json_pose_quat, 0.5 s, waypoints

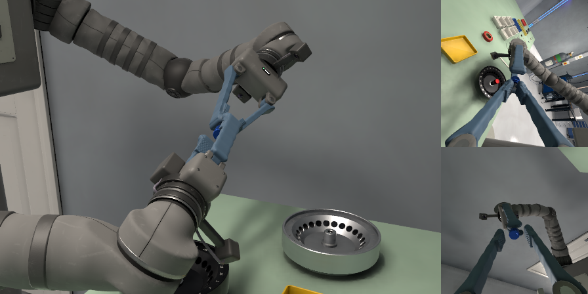R 597 -4 220, -11 96 24, -73 8 -68, 42. L 593 30 227, -6 -92 -40, -68 -25 69, 6. Camera 851 -579 407, -38 87 -31, 92 40 0
{"right": {"position": [0.597, -0.004, 0.220], "rotation": [0.706, -0.583, 0.204, 0.346], "gripper": 0.042}, "left": {"position": [0.593, 0.030, 0.227], "rotation": [0.521, 0.772, -0.320, 0.175], "gripper": 0.006}}

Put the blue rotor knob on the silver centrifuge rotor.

{"right": {"position": [0.597, -0.004, 0.221], "gripper": 0.000}, "left": {"gripper": 0.038}}
